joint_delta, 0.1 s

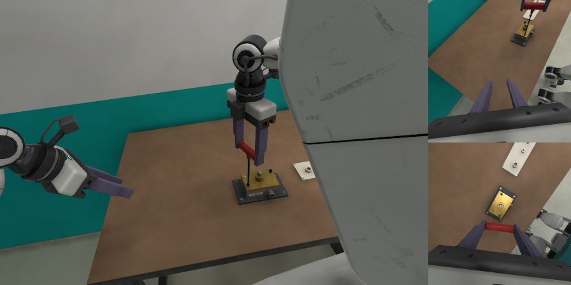R joints 122 8 -114 69 -54 86 127, 513 -38 188, 0 0 -100, -96 -27 0, 77. L joints 56 61 -25 101 93 -97 157, 496 299 182, 30 -45 -84, -83 -56 0, 42. Torso joints 256. Base. Camera 76 136 586, 78 -15 -61, -24 -97 -8

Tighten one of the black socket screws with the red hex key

R476510542500462522245490 B500500500
